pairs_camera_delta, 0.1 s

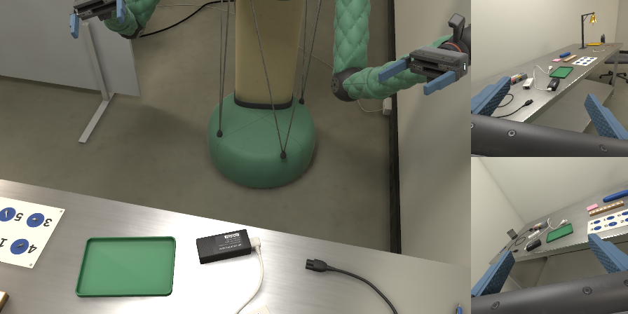R -336 -322 1094, 17 79 -59, -95 28 10, 110. L 353 -157 934, -84 45 -31, -48 -35 80, 110. Camera 855, 1 -65 -76

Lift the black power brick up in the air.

R: grip=-40 | L: grip=-40
